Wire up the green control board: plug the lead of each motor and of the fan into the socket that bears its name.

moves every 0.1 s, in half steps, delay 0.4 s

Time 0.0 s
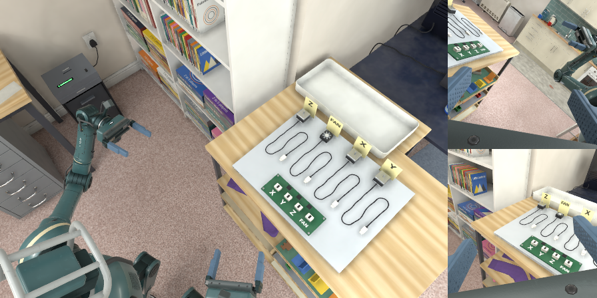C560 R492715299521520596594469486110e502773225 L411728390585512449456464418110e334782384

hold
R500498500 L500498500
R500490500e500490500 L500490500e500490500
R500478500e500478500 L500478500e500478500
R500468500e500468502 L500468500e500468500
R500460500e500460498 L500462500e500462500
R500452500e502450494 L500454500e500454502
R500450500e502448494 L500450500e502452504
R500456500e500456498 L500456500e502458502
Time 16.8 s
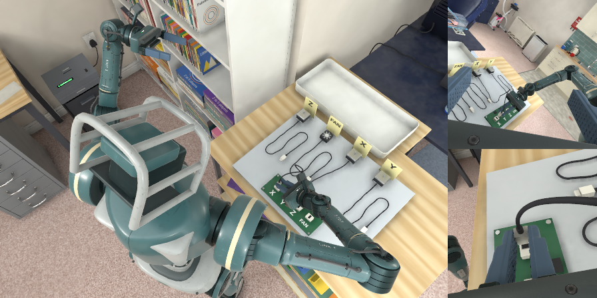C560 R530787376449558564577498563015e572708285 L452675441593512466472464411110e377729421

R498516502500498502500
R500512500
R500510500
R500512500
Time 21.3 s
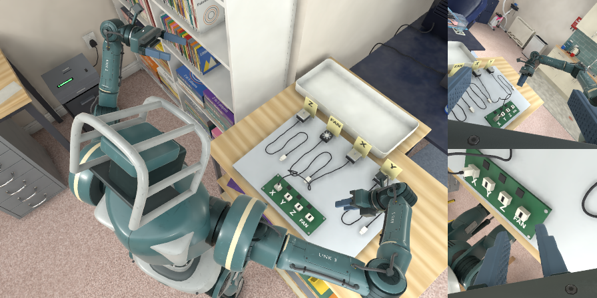C560 R579770345445582515581557487030e570699277 L452675441593512466472464411110e377729421

R557518487469518490500
R555524486469520486500
R549536484469520486500
R539546483471520484500
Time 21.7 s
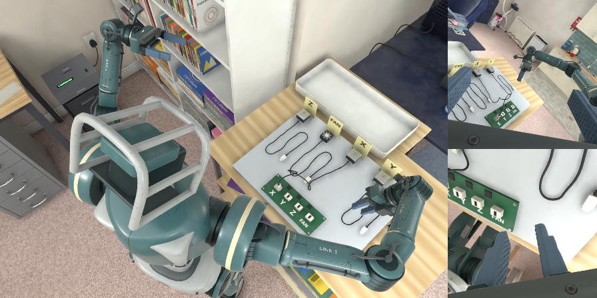C560 R594772342450586499579546459030e574703289 L452675441593512466472464411110e377729421

R525550482471520484500
R509548483472520482500
R497542486474518482500
R491532491479516484500
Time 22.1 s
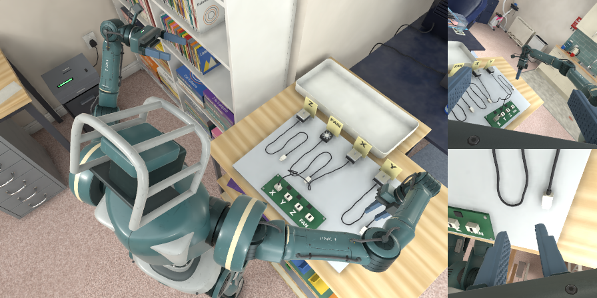C560 R604777339456589488575529441030e575706297 L452675441593512466472464411110e377729422

R494520494485512489500
hold
R498502500498500498500
hold
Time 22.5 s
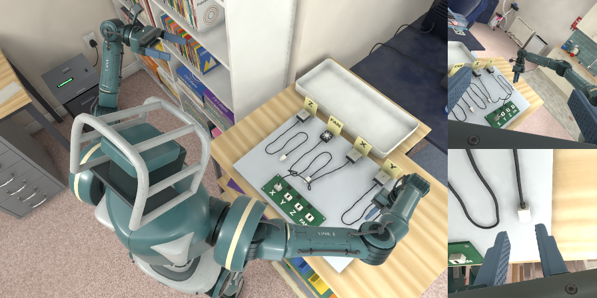C560 R605788335465590474566504425030e575709301 L452675441593512466472464411110e377729422

hold
R496518494498500504500
R491534489495500508500
R491538489493500511500
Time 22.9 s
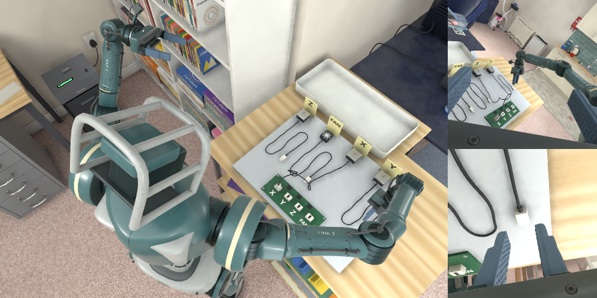C560 R604789335467590472565500424030e575710302 L452675441593512466472464411110e377729421

R493534492491500511500
R496528496491500511500
R498520498493500509500
R498510498
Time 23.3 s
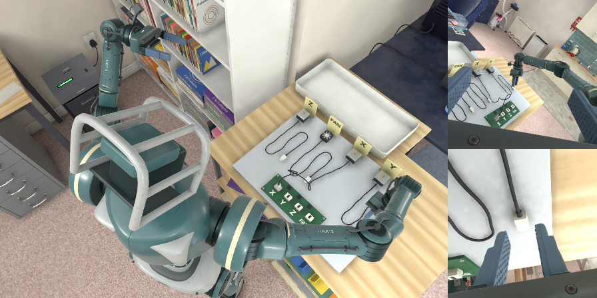C560 R603794334463588469565500424030e574712304 L452675441593512466472464411110e377729421

hold
hold
hold
R500500500500500500470
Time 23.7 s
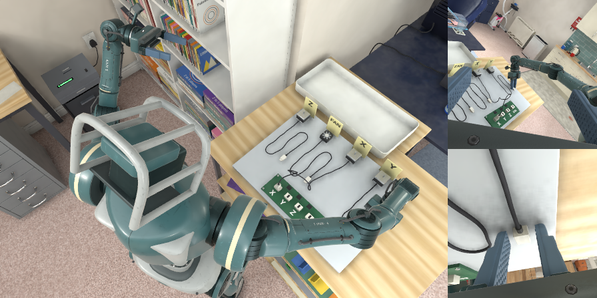C560 R602799333457583464564501423030e572719313 L452675441593512466472464411110e377729422

hold
hold
hold
R500498500502500502500
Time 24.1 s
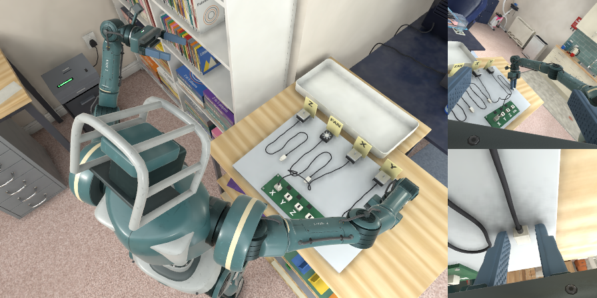C560 R602799333457583464564500424028e572719313 L452675441593512466472464411110e377729421

R500488502510496505500
R500474502519490509500
R496458504525484512500
R491448509529482514500
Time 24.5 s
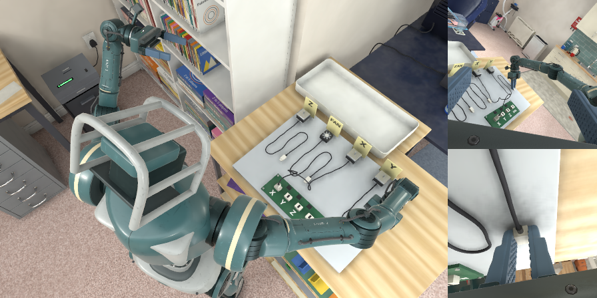C560 R602799333457583465565501424015e572719313 L452675441593512466472464411110e377729421

R481448512533482513500
R473452514533482513500
R465460519533482511500
R460466521533482509500
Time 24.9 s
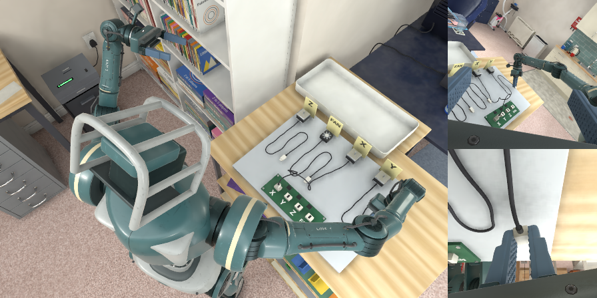C560 R601792333454585473571517431015e574715307 L452675441593512466472464411110e377729422

R456472522533482507500
R454476522533482507500
R452480522533482507500
R450484524535482505500
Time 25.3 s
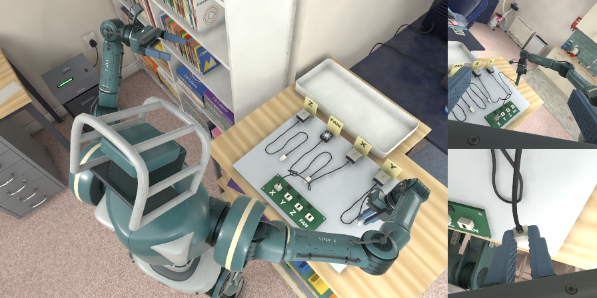C560 R595782337450586488577538449015e574708295 L452675441593512466472464411110e377729422

R448488524534482503500
R446490522534482503500
R446492524534482501500
R448494524534484499500
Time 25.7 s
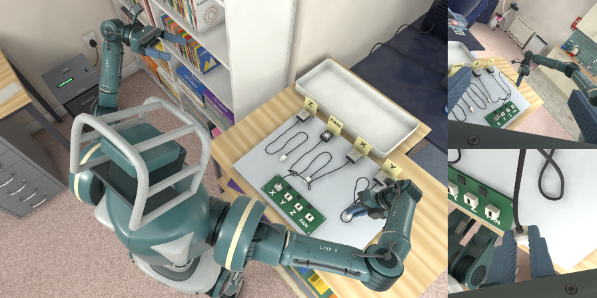C560 R585777342447585502581552472015e573704286 L452675441593512466472464411110e377729422

R448496524534484499500
R446498524536484499500
R446500522536484497500
R446500522534484495500
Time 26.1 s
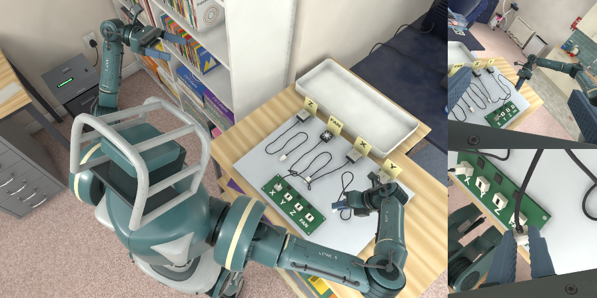C560 R573775348445582516583556498015e571701279 L452675441593512466472464411110e377729422

R448502522534484493500
R446506524536486493500
R446508524535486491500
R446512522535486491500
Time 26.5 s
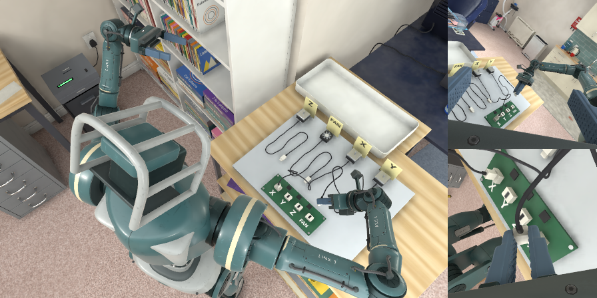C560 R561775353444577531583551523015e569699274 L452675441593512466472464411110e377729422

R450520522535488489500
R454530522535488487500
R466534521533488487500
R475536518533488487500
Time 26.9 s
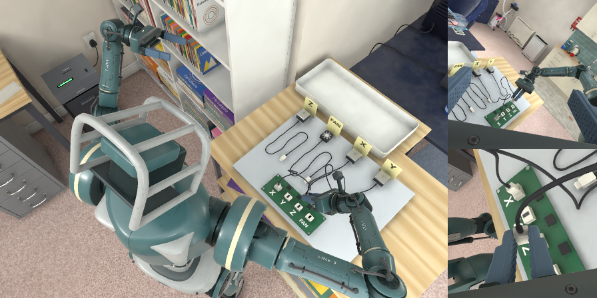C560 R549777359445571544582536545015e569698272 L452675441593512466472464411110e377729422

R485532513531490488500
R493526509525492488500
R498514504515496491500
hold
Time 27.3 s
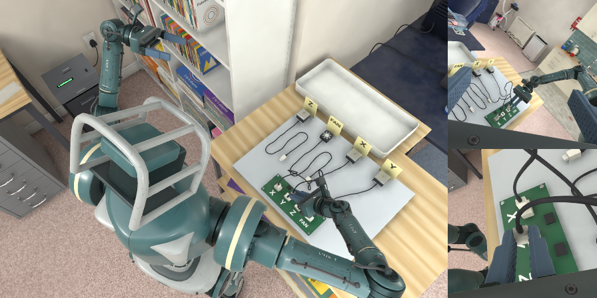C560 R540783364446563556579515559015e569700275 L452675441593512466472464411110e377729422

hold
hold
R498506504500498500500
R496512506
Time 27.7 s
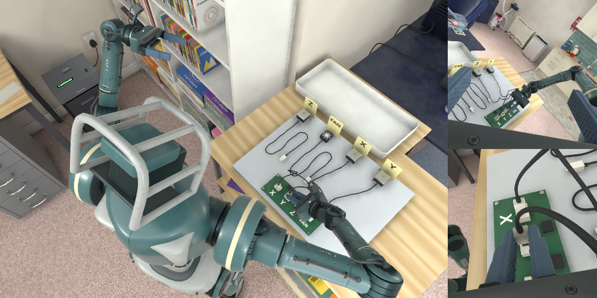C560 R538788365448558563577499564015e570704278 L452675441593512466472464411110e377729421

R498512504
R500510502
R500510500
R500512500
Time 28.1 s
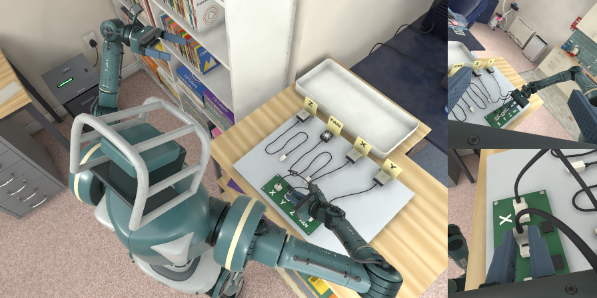C560 R538789366448558563577499564015e571704278 L452675441593512466472464411110e377729421

R500514500
R500518500
R500522500
R500526500e503510516
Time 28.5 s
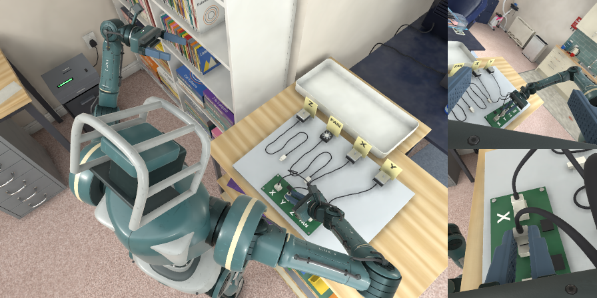C560 R538791366448558563577499564015e571706280 L452675441593512466472464411110e377729421

R500524500
hold
hold
hold
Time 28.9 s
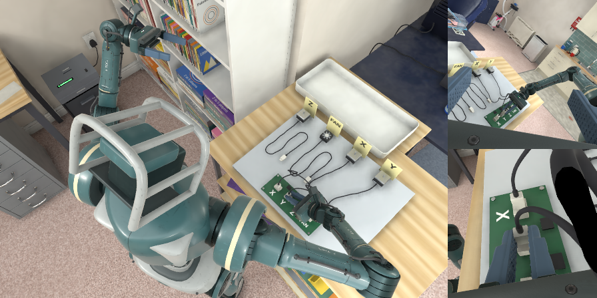C560 R538793366447557563576499564015e571707280 L451675440593512466472464411110e377729421

R500506500498500498500
R500498500500500500500
R500496500
hold
hold
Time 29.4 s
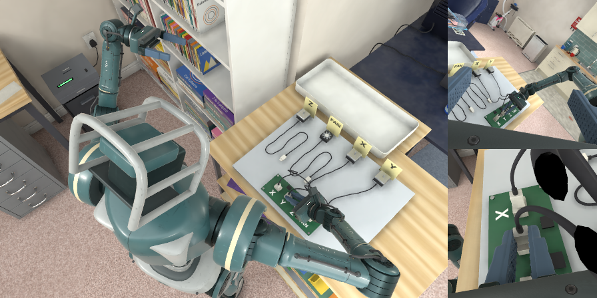C560 R538793366447556563576499564015e571707281 L451675440593512466472464411110e377729421

hold
R500496500500500502515
hold
R502498500500500500500
